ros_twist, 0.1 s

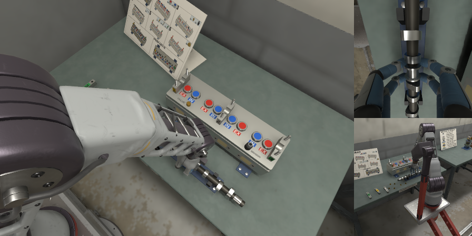R 710 -171 918, 0 0 -100, 100 2 0, 23, tips 19 -19 146, 18 19 146, -18 19 146, -18 -20 146. Base. Camera 558 -249 1639, 32 28 -91, 65 -76 -1

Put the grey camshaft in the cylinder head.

twist: {linear: {x: -0.003, y: -0.003, z: 0.011}, angular: {x: 0.00, y: 0.00, z: 0.00}}
gripper: {position: 0.007}
thumb: {thumb_x: 0.001, thumb_y: 0.027, thumb_z: -0.028}
index: {index_x: 0.000, index_y: -0.034, index_z: -0.050}
middle: {middle_x: 0.000, middle_y: -0.034, middle_z: -0.055}
ring: {ring_x: 0.000, ring_y: 0.033, ring_z: -0.055}
cmd_vel: {linear: {x: 0.000, y: 0.000}, angular: {z: 0.00}}
